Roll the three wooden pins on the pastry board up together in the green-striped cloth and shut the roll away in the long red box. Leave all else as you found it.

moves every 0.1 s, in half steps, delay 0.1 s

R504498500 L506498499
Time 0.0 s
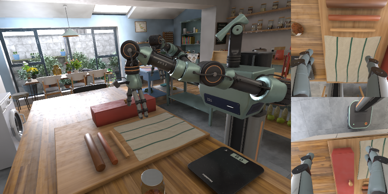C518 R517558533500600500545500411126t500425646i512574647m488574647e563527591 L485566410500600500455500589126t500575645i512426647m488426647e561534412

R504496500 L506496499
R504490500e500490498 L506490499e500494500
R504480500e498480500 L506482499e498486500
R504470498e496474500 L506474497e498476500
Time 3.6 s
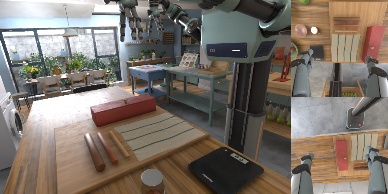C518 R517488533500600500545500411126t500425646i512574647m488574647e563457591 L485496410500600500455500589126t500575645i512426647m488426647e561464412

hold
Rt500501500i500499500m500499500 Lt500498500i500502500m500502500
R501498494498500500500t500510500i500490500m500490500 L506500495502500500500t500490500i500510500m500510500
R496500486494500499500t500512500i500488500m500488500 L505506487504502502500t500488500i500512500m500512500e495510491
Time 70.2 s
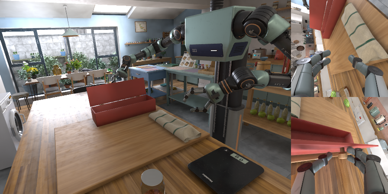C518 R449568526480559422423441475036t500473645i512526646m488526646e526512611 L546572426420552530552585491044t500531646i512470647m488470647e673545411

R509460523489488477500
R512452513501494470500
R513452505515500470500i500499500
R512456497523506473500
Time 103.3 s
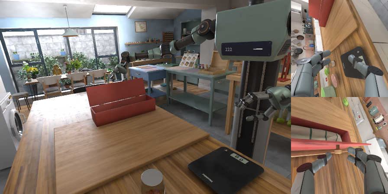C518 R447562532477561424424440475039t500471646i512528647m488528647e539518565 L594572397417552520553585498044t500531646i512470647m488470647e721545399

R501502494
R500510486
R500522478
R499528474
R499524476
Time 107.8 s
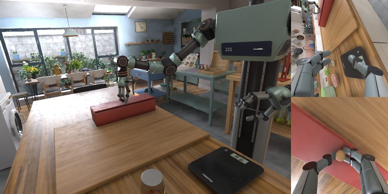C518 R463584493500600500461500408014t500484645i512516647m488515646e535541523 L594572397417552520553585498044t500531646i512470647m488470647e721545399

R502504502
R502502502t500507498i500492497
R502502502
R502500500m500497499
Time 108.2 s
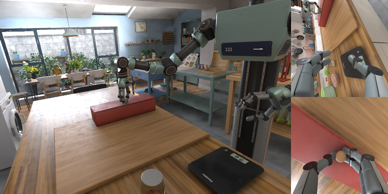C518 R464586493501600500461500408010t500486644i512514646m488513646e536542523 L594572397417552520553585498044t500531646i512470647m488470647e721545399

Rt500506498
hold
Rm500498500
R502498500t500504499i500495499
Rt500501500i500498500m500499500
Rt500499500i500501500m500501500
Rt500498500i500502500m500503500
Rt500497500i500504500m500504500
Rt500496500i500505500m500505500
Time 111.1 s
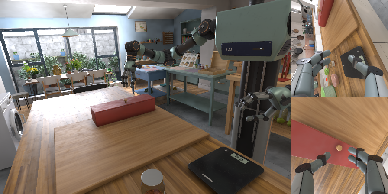C518 R470562496484595474450469419044t500469645i512530646m488530646e541531557 L594572396417552520553585498044t500531646i512470647m488470647e721545399

hold
R504498502
hold
hold
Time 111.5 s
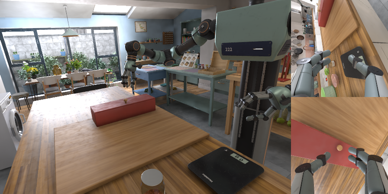C518 R471562497484595473450469419044t500469645i512530646m488530646e541531557 L594572397417552520553585498044t500531646i512470647m488470647e721545399

hold
R502498502
hold
hold
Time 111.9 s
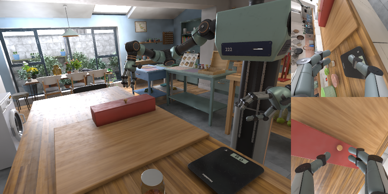C518 R471562497484595473450469419044t500469645i512530646m488530646e541530558 L594572397417552520553585498044t500531646i512470647m488470647e721545399

hold
hold
hold
hold
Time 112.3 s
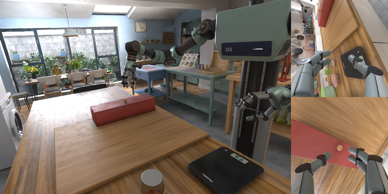C518 R471562497484595473450469419044t500469645i512530646m488530646e541530558 L594572397417552520553585498044t500531646i512470647m488470647e721545399

done
